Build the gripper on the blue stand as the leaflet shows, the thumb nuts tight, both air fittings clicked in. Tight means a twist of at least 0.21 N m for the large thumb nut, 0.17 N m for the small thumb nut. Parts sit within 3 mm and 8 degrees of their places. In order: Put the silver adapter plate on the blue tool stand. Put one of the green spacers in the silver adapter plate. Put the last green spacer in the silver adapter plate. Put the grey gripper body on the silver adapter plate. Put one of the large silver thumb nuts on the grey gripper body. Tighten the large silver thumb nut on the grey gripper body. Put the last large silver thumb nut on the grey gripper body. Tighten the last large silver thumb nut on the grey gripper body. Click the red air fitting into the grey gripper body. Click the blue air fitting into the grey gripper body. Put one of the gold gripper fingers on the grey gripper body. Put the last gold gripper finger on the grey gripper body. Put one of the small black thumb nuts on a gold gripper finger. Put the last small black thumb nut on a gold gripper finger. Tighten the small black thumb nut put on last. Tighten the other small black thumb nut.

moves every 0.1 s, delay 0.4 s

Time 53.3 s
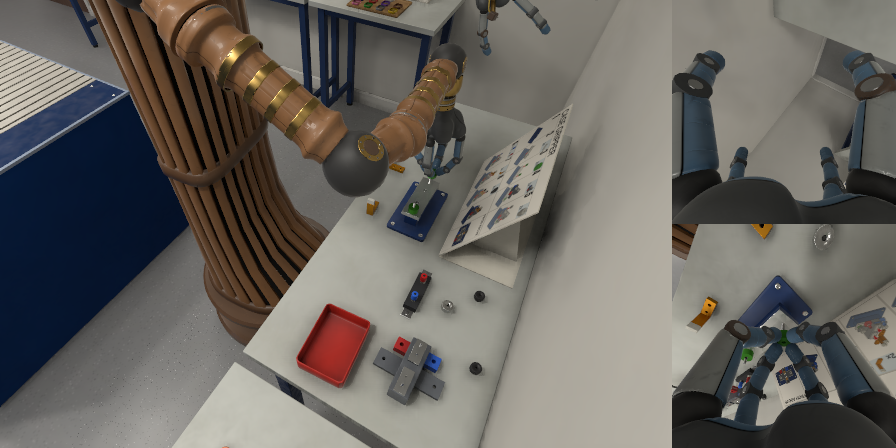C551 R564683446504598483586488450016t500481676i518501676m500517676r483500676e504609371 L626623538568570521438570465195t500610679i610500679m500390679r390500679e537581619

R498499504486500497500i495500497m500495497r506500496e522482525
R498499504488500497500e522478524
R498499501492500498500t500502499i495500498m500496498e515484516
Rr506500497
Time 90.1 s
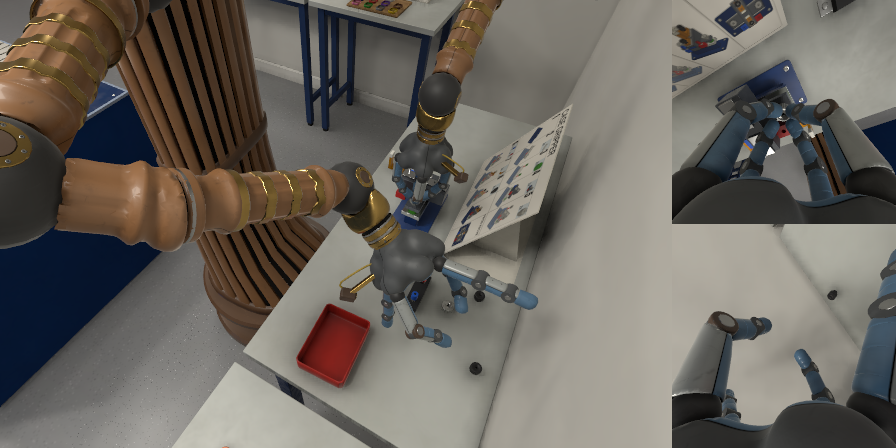C551 R545653322561561450556512582055t500462679i646500658m500537679r354500658e425557310 L548680421500600500476500403024t500517678i517500679m499473684r483500679e582549499

hold
Lm500504498
hold
hold
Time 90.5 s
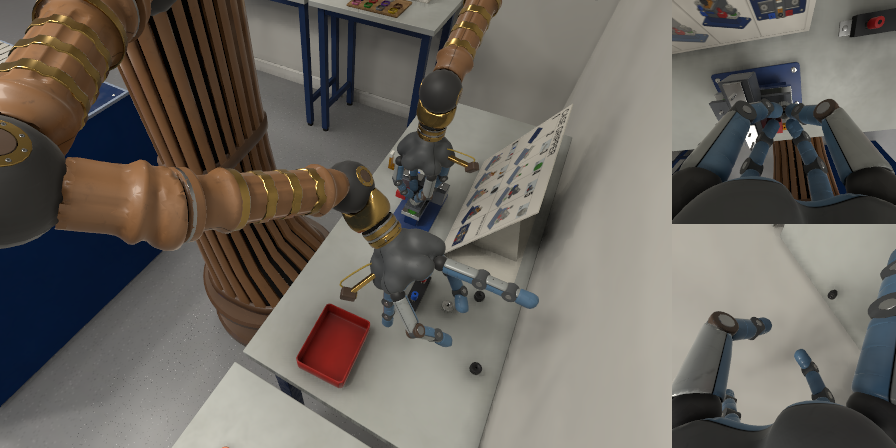C551 R545652322561561450556512582055t500462679i646500658m500537679r354500658e424557310 L549679422500600500516500401018t500517678i517500679m500479681r483500679e583560507

L499499502500480500500
L499499502500460500500e500510503
L500500502500453500500
L500500501500452500500e500512505
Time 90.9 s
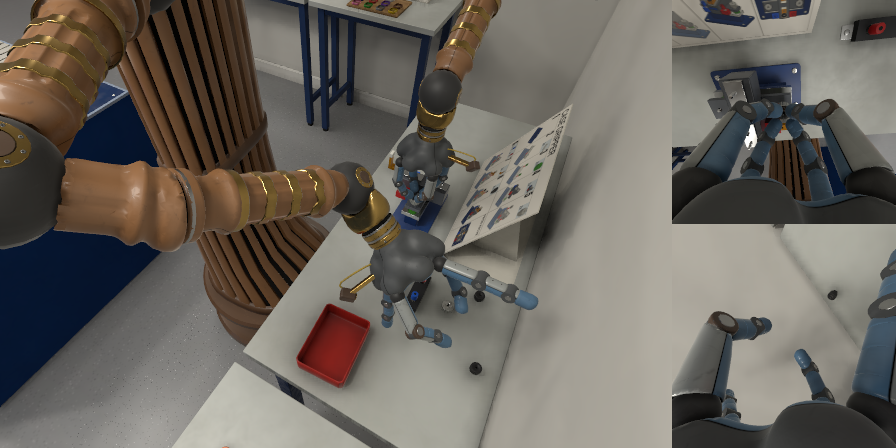C551 R544653322561561450556512582055t500462679i646500658m500537679r354500658e424557310 L548679421500600500516500401014t500517678i517500679m500483679r483500679e583560507

L499500501500452500500
L499499501500452500500e499513503
L499500501500453500500
L500500502500453499500e499513504
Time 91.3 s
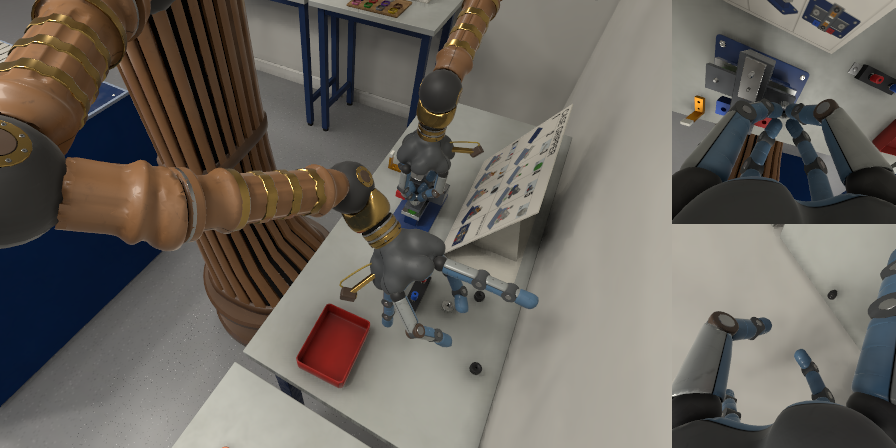C551 R545652322561561450556512582055t500462679i646500658m500537679r354500658e424557310 L548679421499600500573501432014t500517678i517500679m500483679r483500679e584564509

L500500502500452500500
L499499501500452500500e498516504
L499499501500453500500
L499499501500452500500e498514504
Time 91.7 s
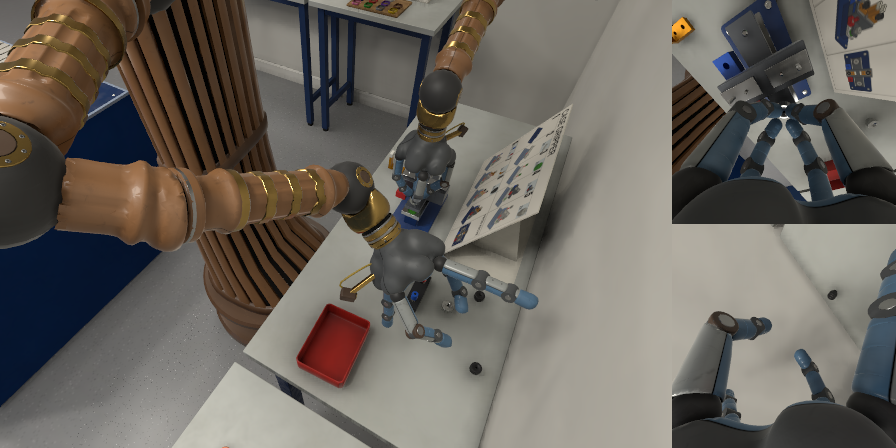C551 R544652322561561450556512582055t500462679i646500658m500537679r354500658e424557310 L548679421500600500600500497014t500517678i517500679m500483679r483500679e583570512

L500500502500451500500
L500500501500451500500
L499500501500450500500e496519505
L499500501500450500500
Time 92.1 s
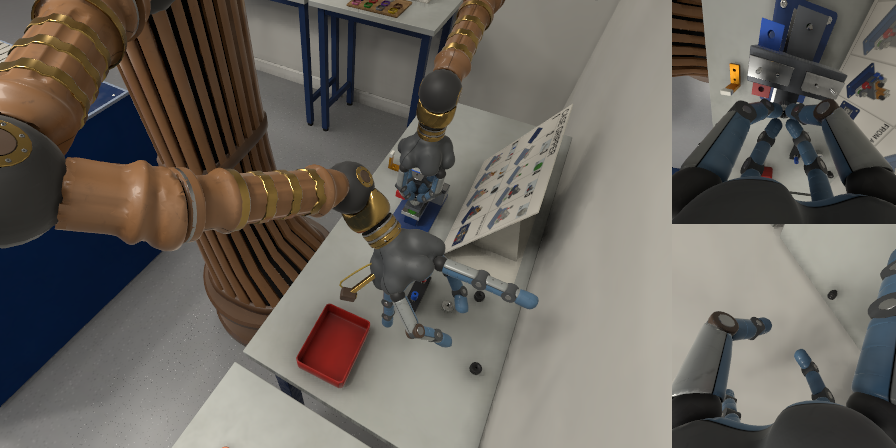C551 R544652322561561450556512582055t500462679i646500658m500537679r354500658e424557310 L548679421500600500576500565014t500517678i517500679m500483679r483500679e583576515

L499500501500450500500e495519505
L500500502500450500500
L500499502500451499500
L499499501500451500500e493521504
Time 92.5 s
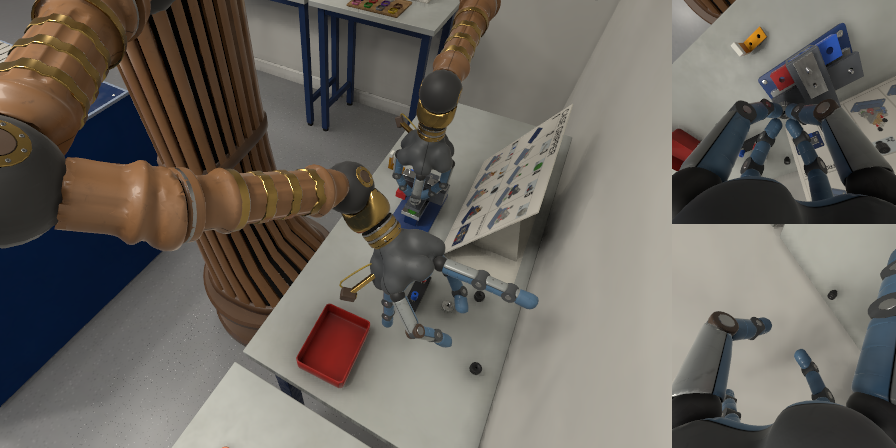C551 R544652322561561450556512582055t500462679i646500658m500537679r354500658e424557310 L548679421500600500520500598014t500517678i517500679m500483679r483500679e582582517

L499500501500450500500
L500500501500450500500e491522503
L499500502500450500500
L499499502500450499500e490523503
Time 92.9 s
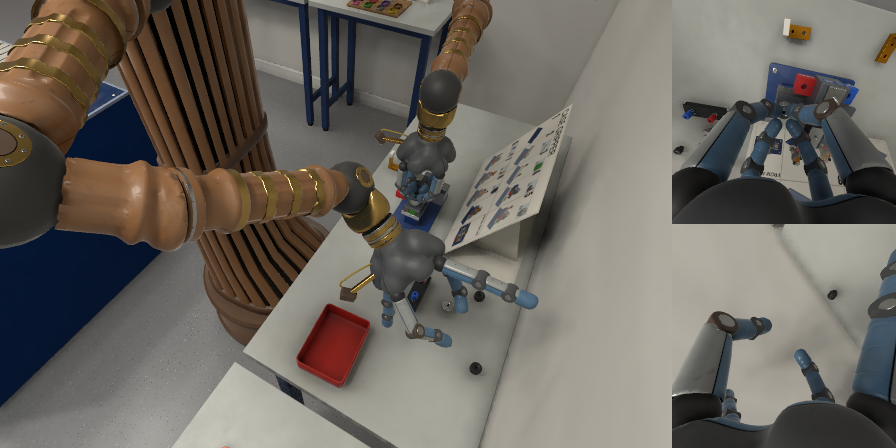C551 R544652322561561450556512582055t500462679i646500658m500537679r354500658e424557310 L548679421500600500440500580014t500517678i517500679m500483679r483500679e578594520

L499500501500450499500
L499499501500449500500e487524502
L499499501500448500500
L500500501500448499500e484526501
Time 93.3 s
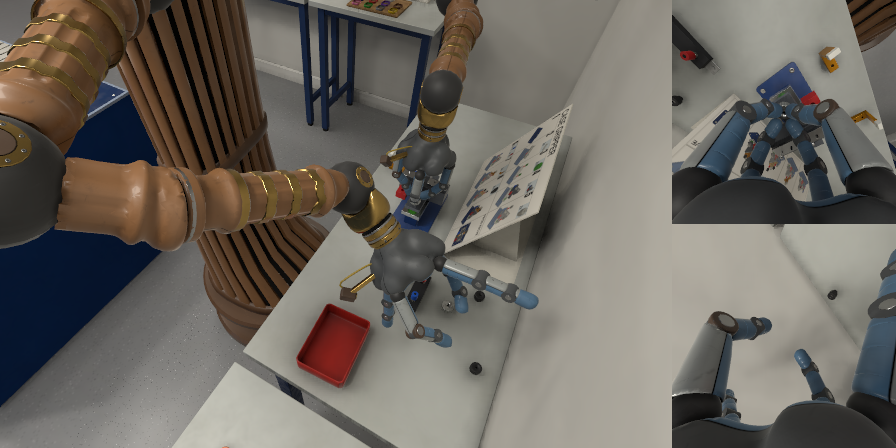C551 R544653322561561450556512582055t500462679i646500658m500537679r354500658e424557310 L548679421500600500401499516014t500517678i517500679m500483679r483500679e574604522

L499502502500453499500
L499505502500472499500
L499508501500496500500e498503500
L500506501500524500500e510486499
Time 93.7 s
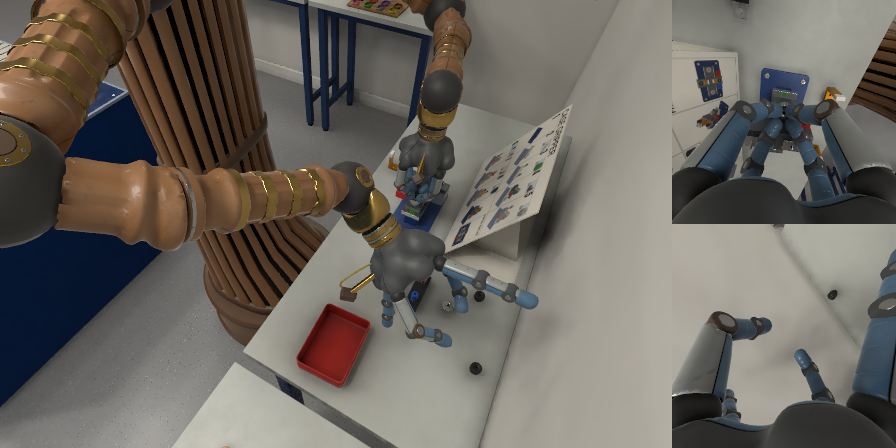C551 R544653322561561450556512582055t500462679i646500658m500537679r354500658e424557310 L548679421499600500418500442014t500517678i517500679m500483679r483500679e567615523

L499503501500544499500r500499500e516476498
L499503501500552500500i501500500
L499503501500554500500e516473497
L499503501500553500500t500500501i501500501m502500501
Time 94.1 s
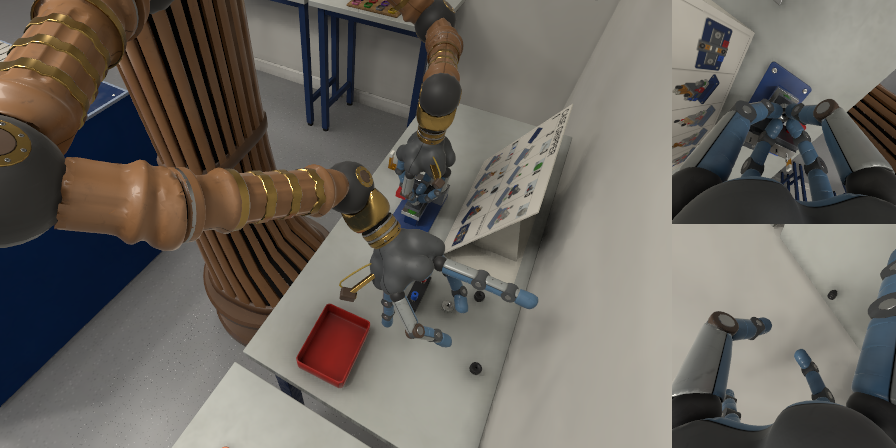C551 R544652322561561450556512582055t500462679i646500658m500537679r354500658e424557310 L548681421500600500425500434014t500517678i516500679m499483678r483501679e566617524

L499503501500552501500r501498501e513475495
L499503501500551501500i501500501r501497501
L499503501500551501500e511475494
L499504501500551501500
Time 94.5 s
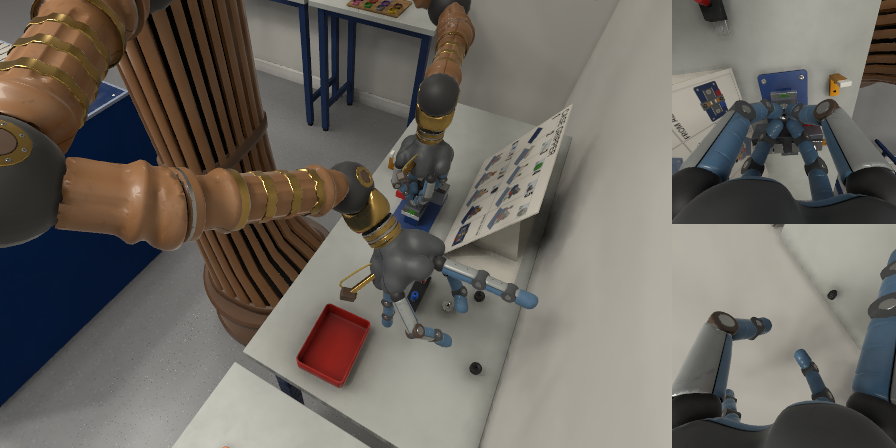C551 R544653322561561450556512582055t500462679i646500658m500537679r354500658e425557310 L548681421501600500400501506014t500517678i516500678m499483678r483501679e573606522

L499504501500551500500r500497500e508478493
L499504501500551500500m502499501r500496500e507479493
L499504501500551501500i501499501e506480493
L499504501500551501500m502498501e505481492
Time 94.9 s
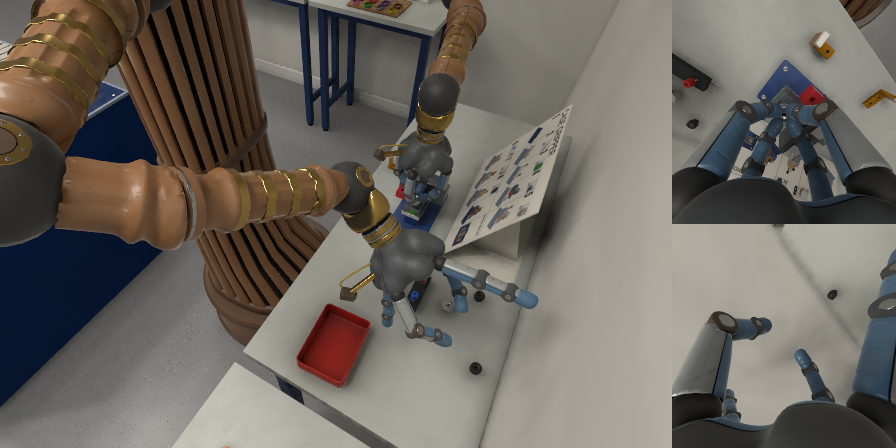C551 R544652322561561450556512582055t500462679i646500658m500537679r354500658e425557310 L549681421500600500431500573013t500517679i517500679m500484679r483501679e578595520

L499504501500551500500e504483491
L499504501500552500500e504482491
L499504501500552500500r499497500e503483491
L499504501500550500500i501498501e502485491
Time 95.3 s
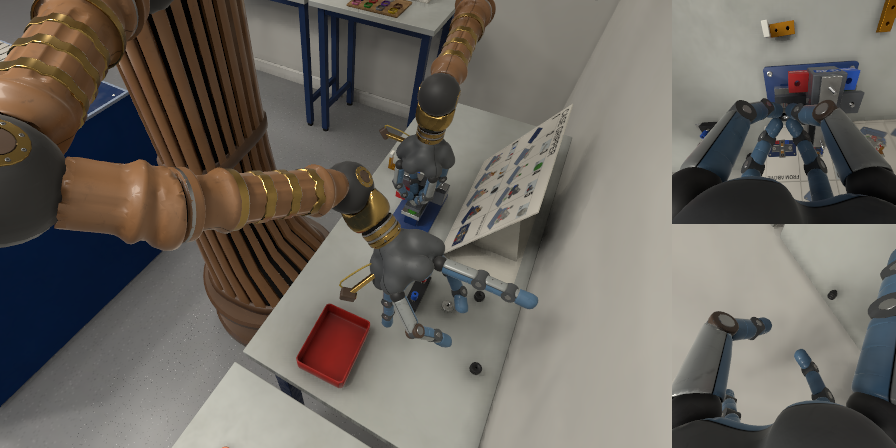C551 R544652322561561450556512582055t500462679i646500658m500537679r354500658e424557310 L549681421500600500500500600013t500517679i517501679m500484679r484501679e581585517

L499504501500536500500t500501499m501497501e501490493
L499504502500516500500
Lr500499500
Li502499501r499500500
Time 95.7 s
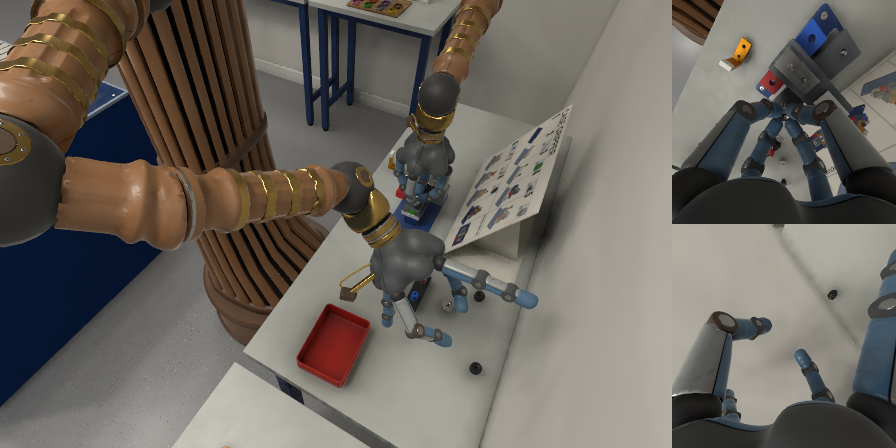C551 R544652322561561450556512582055t500462679i646500658m500537679r354500658e424557310 L548681421500600500569500573013t500517679i517501679m501484679r483498679e582577514

Lt500499501
L499503501500515500500r500501500
L499503501500535500500t500499499i498500499m499504498r503501499
L499503501499546500500t500496497i493501496m499509495r507501496e501488492
L499503501499548500500
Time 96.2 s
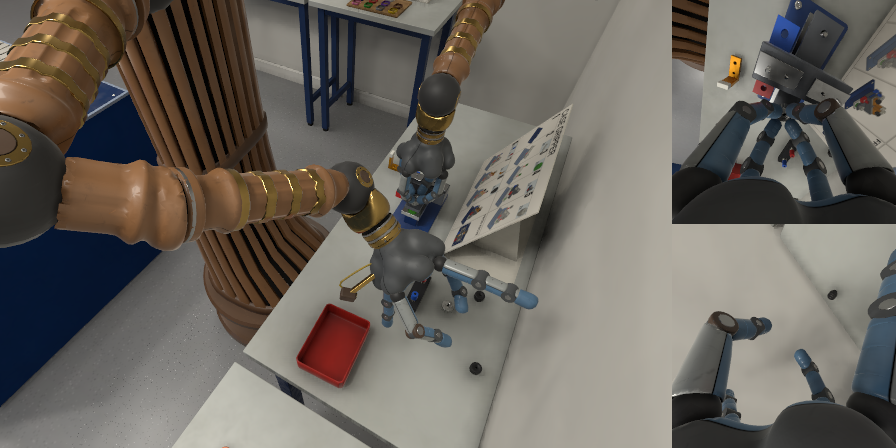C551 R544652322561561450556512582055t500462679i646500658m500537679r354500658e424557310 L548681421500600500578500563016t500518678i516500679m501482679r483498679e583575513

L499503501500549500500t500496498i491501496m500508496r508500496e500488490
L500503501500549500500i490501495m500508496r509500496
L500503501499549500500t500496498i489501495m500509496r510500496e500487492
L500503501499549500500t500495498i487501495m500511495r511500495
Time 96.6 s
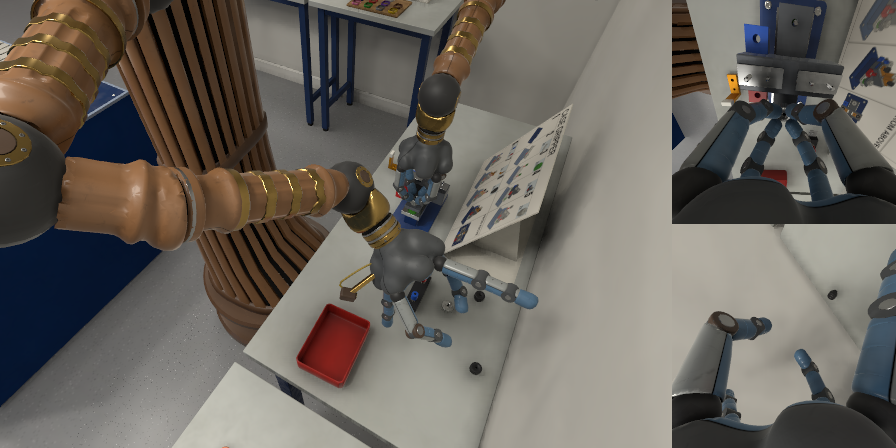C551 R544652322561561450556512582055t500462679i646500658m500537679r354500658e424557310 L548681421500600500599500517010t500515677i516499678m500485678r484500678e583570511

L500503501500549500500t500494497i486501493m500512494r512500494
L500503501500549500500i485501493m500513493r513500493e499490491
L500504500499549500500t500493496i485501492
L499504500499548500500t500496498i489501495m500509495r509499495
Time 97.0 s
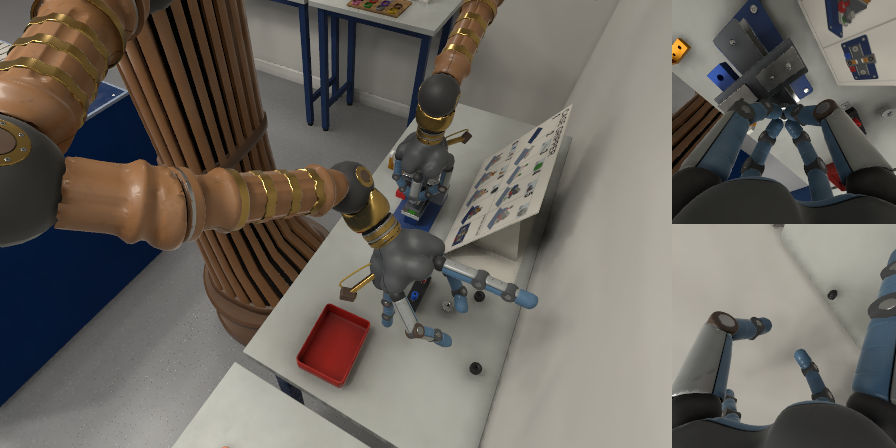C551 R544652322561561450556512582055t500462679i646500658m500537679r354500658e425557310 L548681422500600500585500447010t500515677i517499678m500485678r484500678e583564508

L499504500499548500500t500498499i492502496m501506497r507500497e499492493
L499503500499547500500t500500499i494502497m501504497r505500497e499490493
L499499500499531500500t500501500i495502498m501503498r503500498
L499495500500510500500i496502499m501502499r502500499
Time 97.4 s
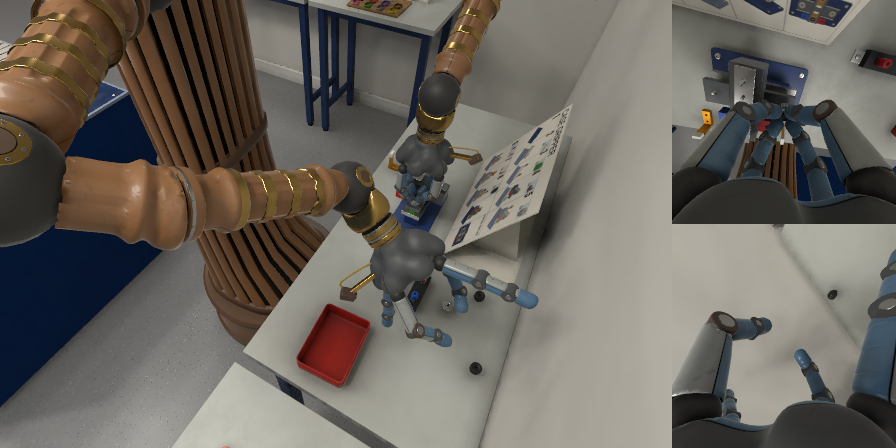C551 R544652322561561450556512582055t500462679i646500658m500537679r354500658e425557310 L548681422500600501529501404010t500514677i516498679m499485678r484500678e583559505

L498494500500485500500t500499500i494502497m500505498r506500498
L498495501499464500500t500502502i501501500m500498501r499500501e501506505
L499498503499454500500e501510506
L500499502499452500500
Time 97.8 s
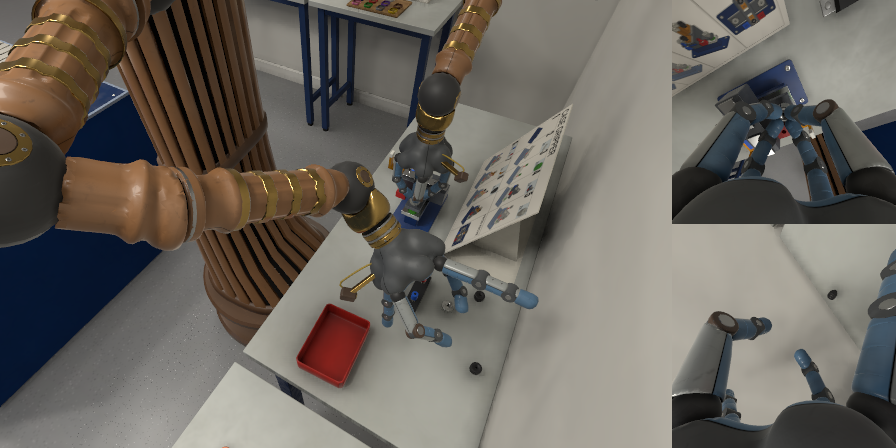C551 R545653322561561450556512582055t500462679i646500658m500537679r354500658e424557310 L549681422500600500476501403010t500515677i516499679m500485678r484500678e583556503

L500500501500452501500e500512503
L499500501500452501500
L499500501500453500500
L499499501500453499500e500511504
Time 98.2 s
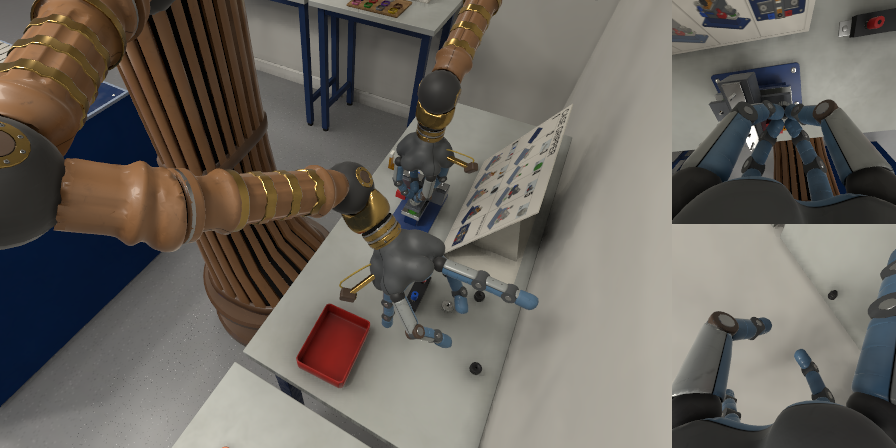C551 R544652322561561450556512582055t500462679i646500658m500537679r354500658e424557310 L548679421500600500529500404013t500517679i515500678m500484678r484500679e583559506

L500500501500452500500
L500500502500452500500e499513503
L499500502500453500500
L499499501500453500500e499513504
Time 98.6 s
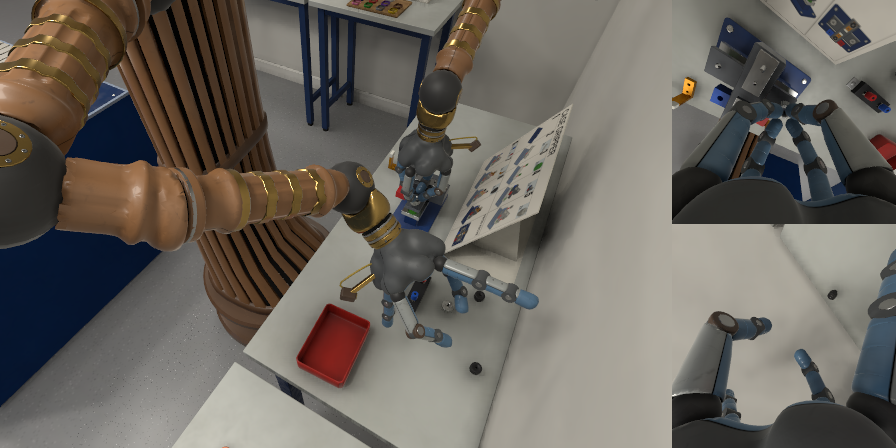C551 R545652322561561450556512582055t500462679i646500658m500537679r354500658e424557310 L548679421500600500585500448014t500517679i516500679m500483679r483500679e584564509

L499500501500452500500
L500499501500452500500e499513505
L500500502500453500500
L499500501500453500500
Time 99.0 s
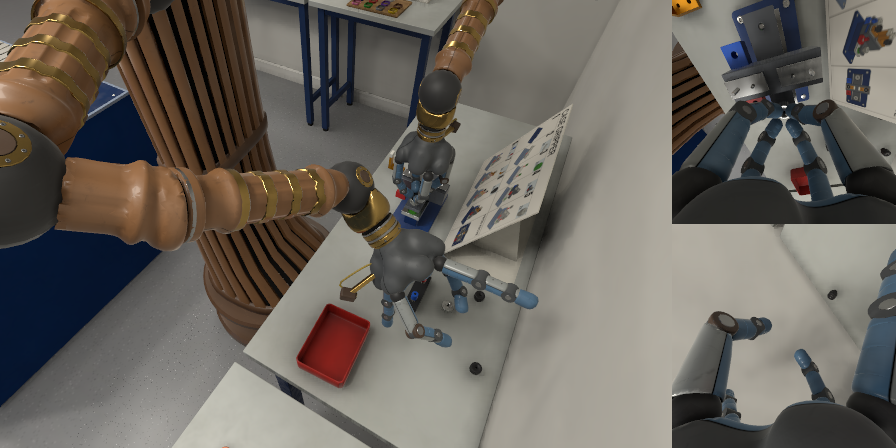C551 R544652322561561450556512582055t500462679i646500658m500537679r354500658e424557310 L548679421500600500599500517014t500517679i516500679m500483679r483500679e583569511

L499500501500452500500e497517504
L500499502500451500500
L500499501500450500500e497516505
L499500502500450500500
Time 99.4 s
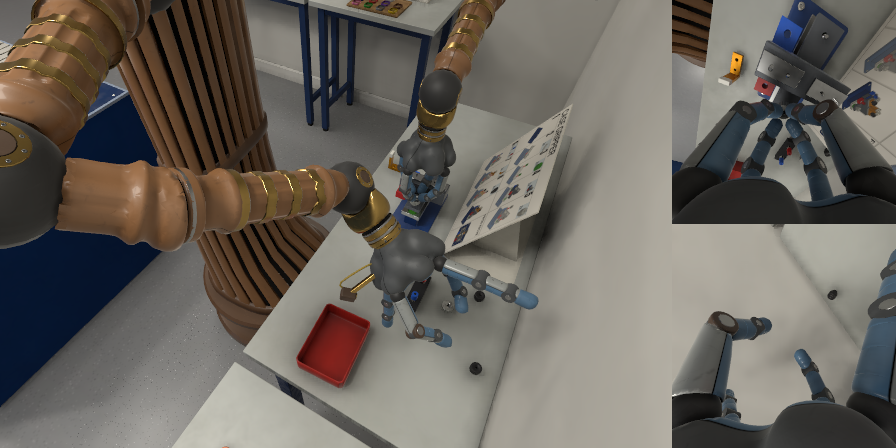C551 R544652322561561450556512582055t500462679i646500658m500537679r354500658e424557310 L548679421500600500562500578014t500517679i516500679m500483679r483500679e583576514

L499499501500450500500
L499500501500450500500e495519505
L500500501500450500500
L500500502500450499500
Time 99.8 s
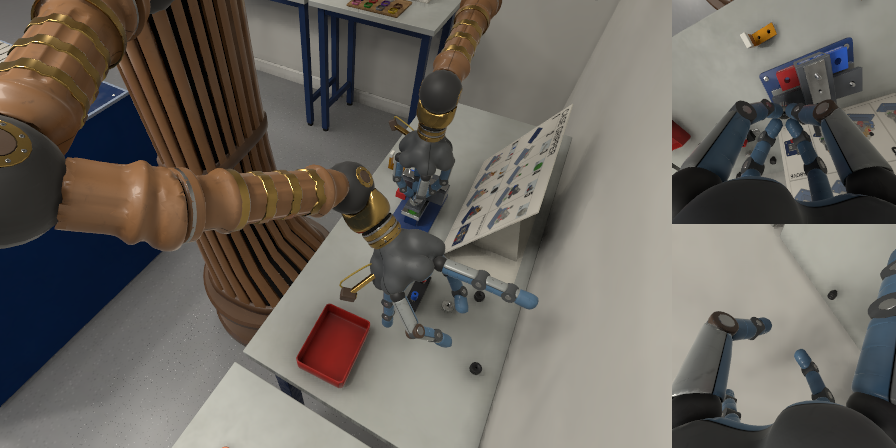C551 R544652322561561450556512582055t500462679i646500658m500537679r354500658e424557310 L549679421500600500492500600014t500517679i516500679m500483679r483500679e581583517

L499500502500451500500e492523505
L499499501499451500500
L499499501500450499500e491522503
L499500501500450500500
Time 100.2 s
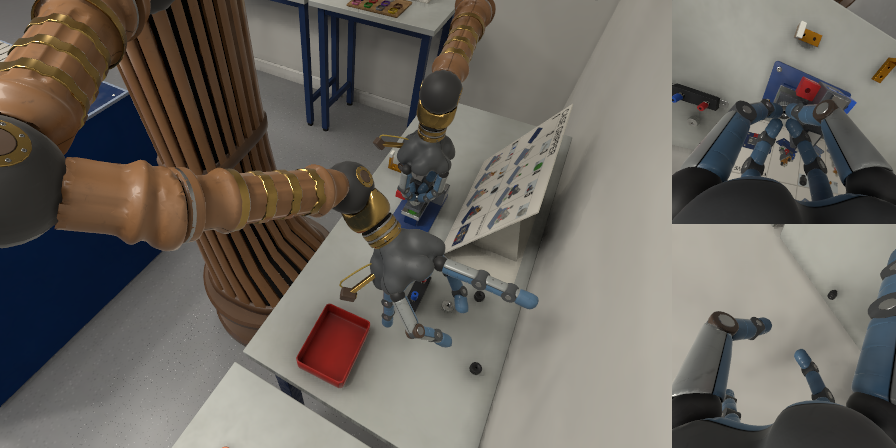C551 R544652322561561450556512582055t500462679i646500658m500537679r354500658e424557310 L549679421499600500432499574014t500517679i516500679m500483679r483500679e580590519

L499500501500450500500e489523502
L499500502500450500500
L500499502500449499500e487524501
L500502502500460499500
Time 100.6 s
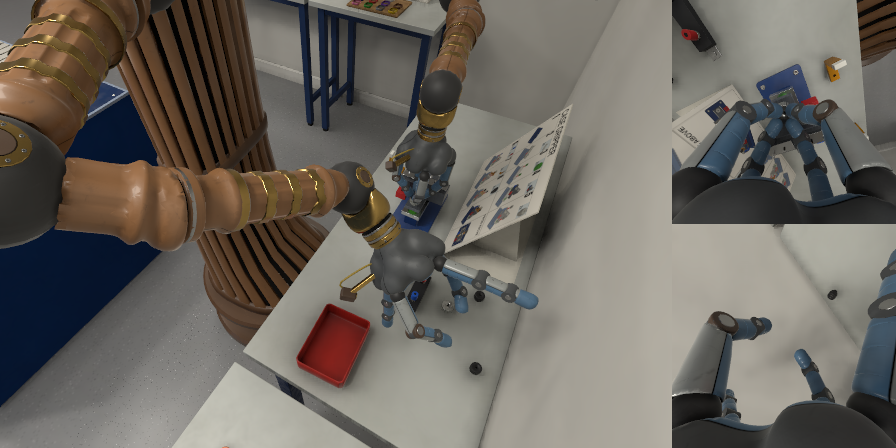C551 R544652322561561450556512582055t500462679i646500658m500537679r354500658e424557310 L548679421500600500400500498014t500517679i516500679m500483679r483500679e574603522

L500507501500481499500
L499508501
L499504501500500500500
hold
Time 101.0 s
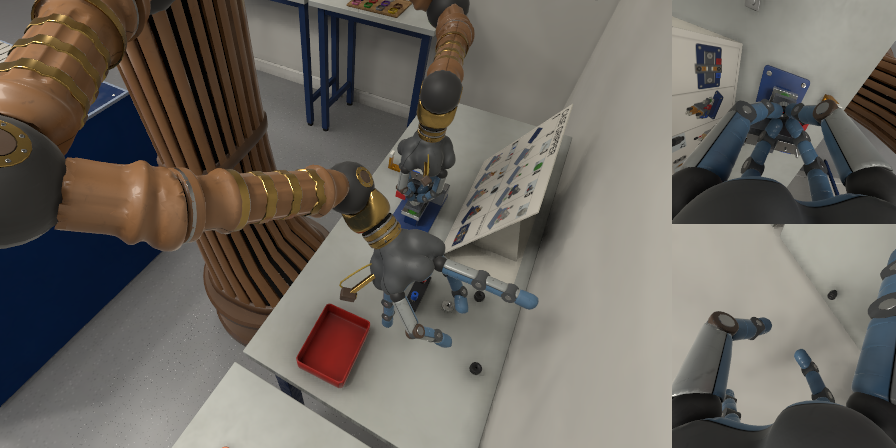C551 R544652322561561450556512582055t500462679i646500658m500537679r354500658e424557310 L548679421500600500428500430014t500517679i516500679m500483679r483500679e569613524

hold
L499504501500523500500e507488498
L499504501500545500500i501500501e514476497
L499504501500553500500e515473496
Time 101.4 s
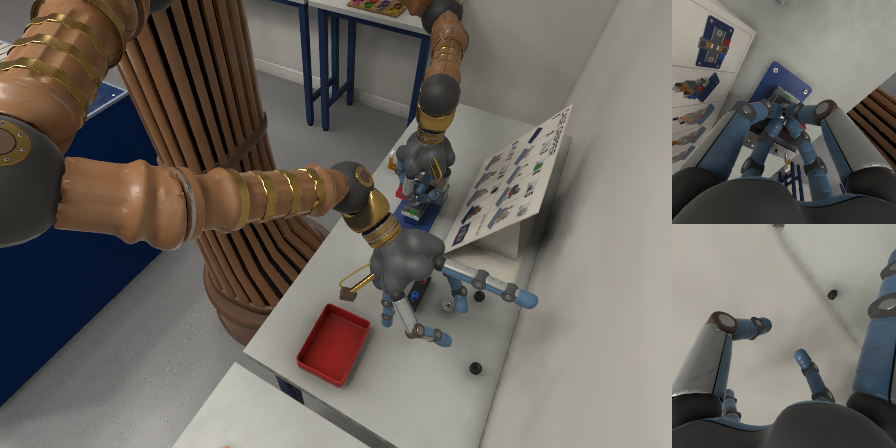C551 R544652322561561450556512582055t500462679i646500658m500537679r354500658e424557310 L549681421500600500436500424014t500517679i516500679m500483679r483500679e568614523

L499504501500553500500m501500500r500499500e513475495
L499504501500553500500e512475495
L499504502500552500500i502501501e511475494
L499504502500551501500e509477494
